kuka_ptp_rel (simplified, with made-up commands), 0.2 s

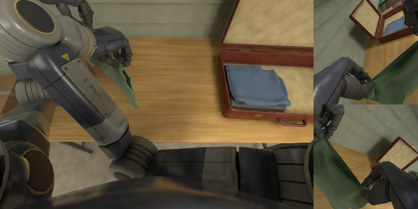R joints -78 66 22 77 -79 -114 46, 402 121 1175, 11 -8 -99, 85 -51 13, 3, tips 11 38 124, 18 54 126, 4 57 125, -13 51 122, -27 50 110. L joints 27 65 -10 75 62 -113 -44, 553 239 1178, 7 -12 -99, -48 86 -14, 0, tips 19 -41 123, 21 -57 127, 4 -52 125, -13 -47 122, -27 -49 109. Torso joints 655. Base. Head 0 63. Camera 97 3 1496, 45 0 -89, 0 -100 0

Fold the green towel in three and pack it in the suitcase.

R: PTP_REL {A1 -1.87, A2 1.53, A3 2.35, A4 -2.73, A5 -2.77, A6 0.82, A7 2.86}
R: GRIP(0.0)
R: SET_ring({ring_x 0.5, ring_y -1.0, ring_z -0.2})
L: PTP_REL {A1 1.19, A2 1.24, A3 -1.71, A4 -2.13, A5 2.25, A6 0.20, A7 -1.42}
L: SET_index({index_x -0.2, index_y 1.6, index_z -0.5})
